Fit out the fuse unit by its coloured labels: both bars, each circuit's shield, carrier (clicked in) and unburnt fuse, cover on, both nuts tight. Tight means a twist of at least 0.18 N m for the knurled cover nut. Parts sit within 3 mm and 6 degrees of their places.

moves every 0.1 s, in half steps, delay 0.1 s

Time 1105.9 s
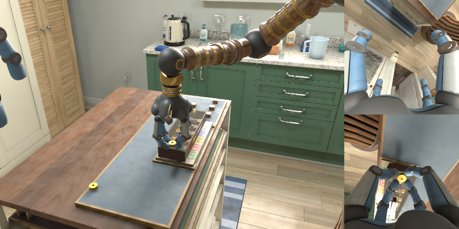C528 R500641469500600501422500563031t500475678i526499678m500525679r475499679e580573536 L429539339500600500548500588195t500610679i610500679m500390679r390500679e482478427

R501498498498398499500t500499500
R502498501500398500500m500501500e464434530
R502498501500400500500
R503496499498400499500
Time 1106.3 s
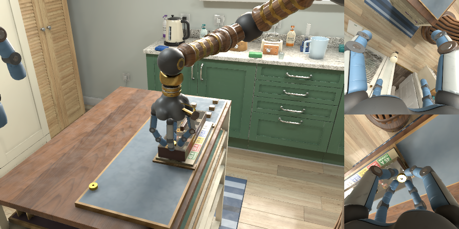C528 R500641469500600501400500500034t500474678i526499679m500527679r474500679e575562541 L429539339500600500548500588195t500610679i610500679m500390679r390500679e482477427

R503498499498398499500i501500500e464440519
R500498500500398500500
R500498500500400500500i501501500
R503498499498400499500e467442506
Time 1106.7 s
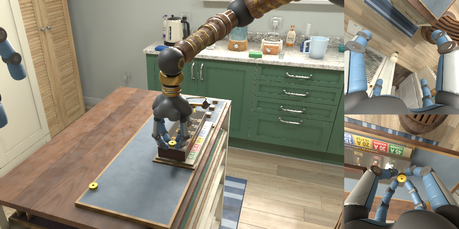C528 R500641469500600501428500431034t500474678i526499679m500527679r474500679e567549546 L429539339500600500548500588195t500610679i610500679m500390679r390500679e482478427

R503498499498400499500
R503496499500398500500m500499500
R503498499500398500500e469448498
R500498500500400500500
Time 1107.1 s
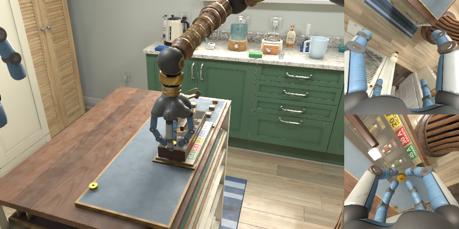C528 R501641469500600500506500400034t500474678i527500679m500527679r474500679e559534547 L429539339500600500548500588195t500610679i610500679m500390679r390500679e482477427

R501498498500400500500
R503498499500398500500e472454493
R503498499498398499500
R503498499500400500500e472456489
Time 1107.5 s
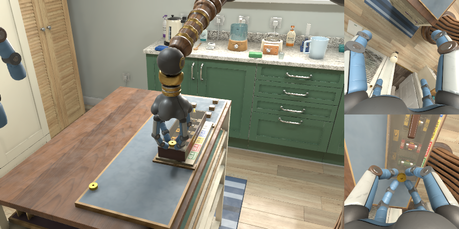C528 R500641469500600500567500426033t500474678i527500679m500526679r474500679e554526546 L429539338500600500548500588195t500610679i610500679m500390679r390500679e482477427

R503498499500400500500
R502496501500398500500
R502498501500398500500e476458486
R503498499500406500500
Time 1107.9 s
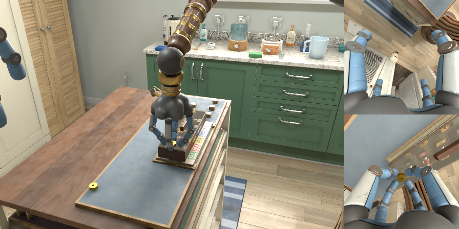C528 R500641469500600500600500503033t500474678i527500679m500526679r474500679e547514543 L429539338500600500548500588195t500610679i610500679m500390679r390500679e482477427

R503498499500442500500
hold
hold
hold
